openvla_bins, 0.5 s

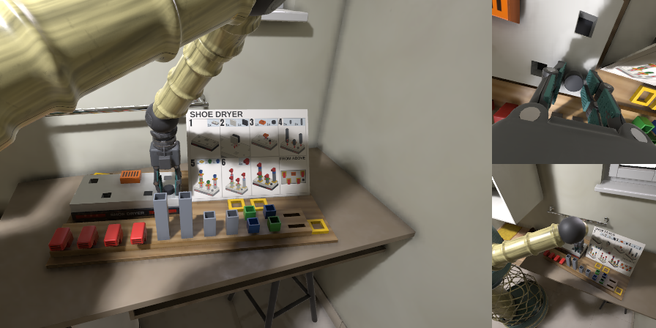R -237 70 919, -6 85 52, 98 -4 18, 39. Camera 633, 6 -86 -51

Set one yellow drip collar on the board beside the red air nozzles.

114 96 115 133 130 129 150
